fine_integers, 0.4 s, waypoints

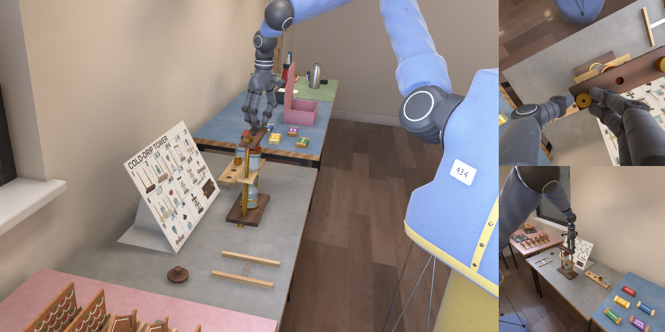R 339 -692 308, -1 0 -100, 94 34 -1, 25, tips 0 -25 177, 15 22 177, -15 23 178. Base. Camera 1035 493 744, -45 -80 -40, -88 47 6
33891,-69179,30781,-18050,-25645,67,2492,0,-2493,17674,1517,2230,17741,-1517,2268,17763,0,0,0

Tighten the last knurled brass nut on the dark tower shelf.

34105,-69327,30786,-6718,-30588,-44,2743,0,-2541,17709,1517,2465,17763,-1517,2432,17796,2,1,3
